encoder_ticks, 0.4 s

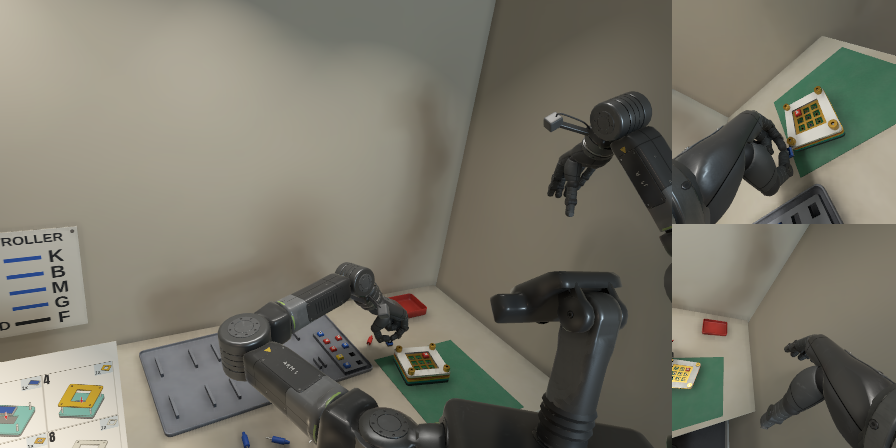R joints 148 8 -78 42 -94 106 -145, 545 -85 1293, 0 0 -100, 100 -1 0, 96, tips 15 -12 123, 21 106 124, 4 106 125, -13 107 122, -28 104 102. L joints 96 57 -79 96 101 -58 -20, 561 210 867, 4 -5 -100, -56 83 -6, 0, tips 17 -38 105, 19 -53 107, 7 -44 65, -10 -42 57, -21 -41 52. Torso joints 163. Base. Camera -459 280 1599, 92 8 -39, 14 -99 10
3727,2142,1164,2531,978,3255,397,96,15,-12,123,21,106,124,4,106,125,-13,107,122,-28,104,102,3145,2696,1149,3142,3197,1383,1823,0,17,-38,105,19,-53,107,7,-44,65,-10,-42,57,-21,-41,52,163,0,0,2048

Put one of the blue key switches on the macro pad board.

3731,2138,1165,2525,978,3256,395,96,15,-12,123,21,106,124,4,106,125,-13,107,122,-28,104,102,3158,2567,1118,3124,3188,1406,1835,0,18,-39,104,19,-52,106,7,-44,65,-10,-42,57,-21,-40,53,162,0,0,2048
